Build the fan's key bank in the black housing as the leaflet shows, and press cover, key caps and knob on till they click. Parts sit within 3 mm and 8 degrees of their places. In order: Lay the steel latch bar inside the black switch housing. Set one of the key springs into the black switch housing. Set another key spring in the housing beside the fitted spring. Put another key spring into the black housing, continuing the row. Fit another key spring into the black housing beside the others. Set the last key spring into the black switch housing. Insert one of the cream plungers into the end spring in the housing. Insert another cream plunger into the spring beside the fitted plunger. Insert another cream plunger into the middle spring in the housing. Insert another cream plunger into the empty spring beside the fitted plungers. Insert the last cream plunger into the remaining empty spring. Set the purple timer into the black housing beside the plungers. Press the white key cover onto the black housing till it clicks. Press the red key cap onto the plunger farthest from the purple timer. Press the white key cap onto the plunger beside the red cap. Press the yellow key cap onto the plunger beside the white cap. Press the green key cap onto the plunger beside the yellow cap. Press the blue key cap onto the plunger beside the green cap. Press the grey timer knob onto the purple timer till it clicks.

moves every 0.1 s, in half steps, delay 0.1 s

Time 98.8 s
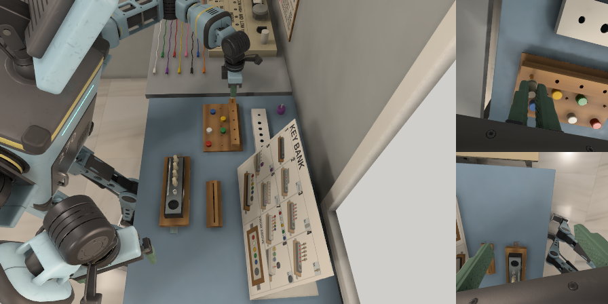C556 R454655288500600500405500468110e396626244 L511705458501600500504500400010e453646510

L475456443
L465462422
L461466410e534486466
L458472408e538484460
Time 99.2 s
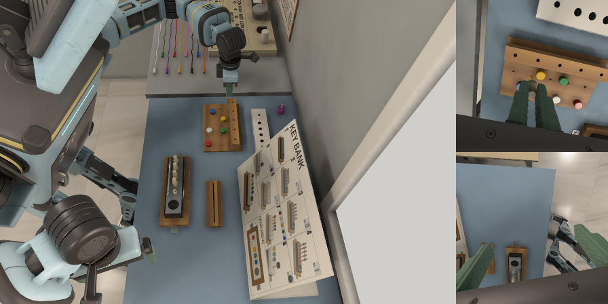C556 R454655288500600500405500468110e396626244 L505696444501600500504500400010e459643505

L456476408500500500500e539488456
L454480407e541492449
L454478407
L454480407
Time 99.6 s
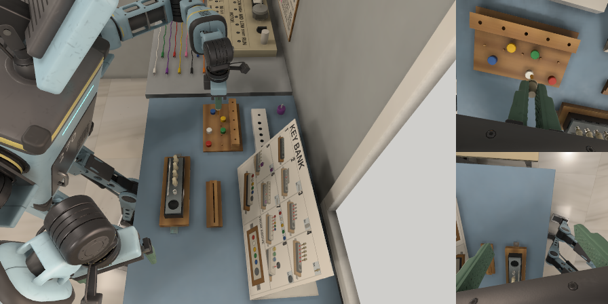C556 R454655288500600500405500468110e396626244 L495690423501600500504500400010e468641494

L454484407
L454486407
L454488405e537490416
L454492405e533488412
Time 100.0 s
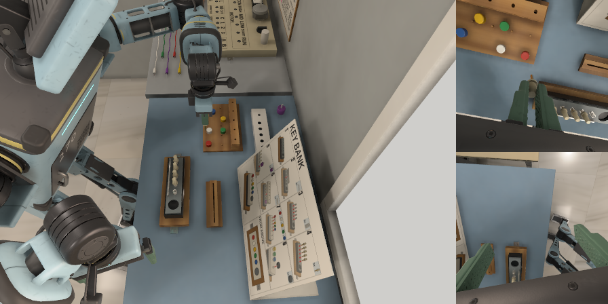C556 R454655288500600500405500468110e396626244 L485687403501600500504500400010e477639477

L456494404e527486410
L456496406
L456498404
L456504404500500500500
